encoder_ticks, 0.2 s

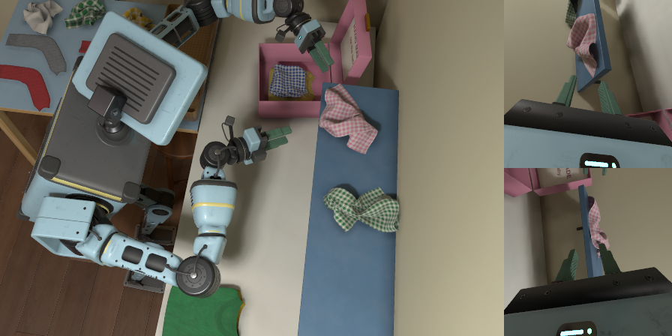R joints 122 19 -80 115 21 -68 -14, 560 82 1135, 84 52 -17, 15 8 99, 40. L joints 116 63 -63 84 124 -50 -128, 654 318 1156, 62 -72 -31, -19 24 -95, 42. Torso joints 370. Base. Camera 578 -639 2399, -7 43 -90, 99 13 -1
3438,2261,1140,3360,2290,1279,1894,40,3369,2761,1326,2998,3454,1477,597,42,370,0,0,2048

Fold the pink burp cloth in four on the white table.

3438,2261,1140,3360,2291,1278,1894,40,3339,2760,1329,3007,3453,1499,583,45,370,0,0,2048
